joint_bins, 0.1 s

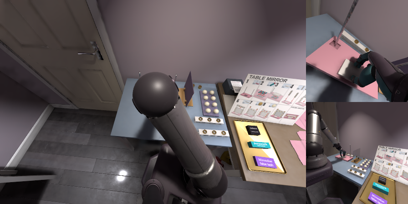R joints -70 43 -31 112 16 -2 21, 442 323 52, 0 0 -100, 96 27 0, 32, tips 14 23 124, 24 70 125, 6 70 125, -10 40 66, -21 39 60. Torso joints 634. Base. Camera 4 179 745, 49 19 -85, 36 -93 0

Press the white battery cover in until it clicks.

125 122 123 128 127 134 127 93 129 125 128 128 131 128 128 131 128 128 128 128 128 128 128 128 128 128 128
